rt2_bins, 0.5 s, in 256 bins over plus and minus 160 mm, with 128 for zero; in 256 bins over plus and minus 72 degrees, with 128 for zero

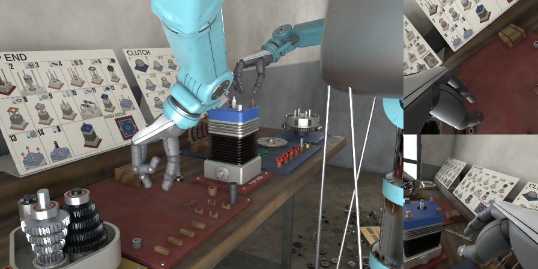R 515 -30 211, -32 39 -86, 52 84 19, 21, tips 15 29 125, 21 65 125, 4 65 125. L 275 403 94, 0 -1 -100, -82 -57 1, 11, tips 15 -29 125, 15 -65 126, 6 -43 74. Base. Camera -312 704 340, 80 -55 -23, -57 -82 -1

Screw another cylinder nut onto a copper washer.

0 128 128 128 128 128 128 200 128 128 128 128 128 128 128 128 128 102 172 98 128 128 162 227 128 128 128 128 128 128 128 128 128 128 128 128
